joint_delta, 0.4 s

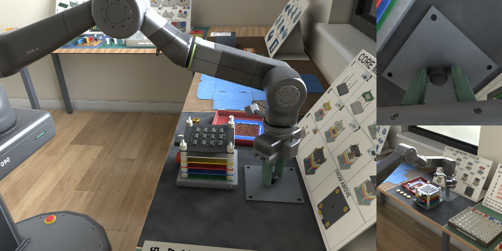R joints -11 82 25 0 73 47, 811 75 767, 0 0 -100, 59 81 0, 35. Torso joints 453. Base. Camera 789 -516 1241, -26 83 -50, 96 27 -4

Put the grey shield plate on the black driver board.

R500500500500500500465 B500500500
